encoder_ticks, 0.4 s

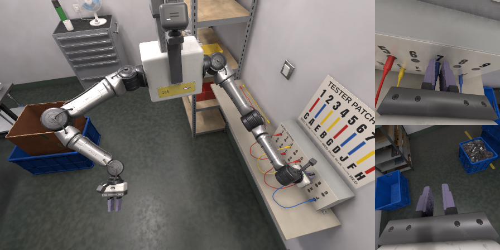R joints 84 65 -118 111 -1 -54 -72, 568 -399 174, 86 -18 -47, -20 -98 0, 21. L joints 47 24 -24 49 -28 -89 -91, 649 536 141, 4 88 -48, 100 -4 1, 13. Torso joints 452. Base. Camera 861 -115 1004, -62 13 -77, 24 97 -3
3000,2791,707,3308,2031,1437,1230,21,2588,2315,1776,2601,1726,1037,1013,13,452,0,0,2048

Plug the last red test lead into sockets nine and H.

2998,2788,708,3315,2031,1428,1231,21,2587,2315,1776,2611,1726,1029,1009,25,452,0,0,2048
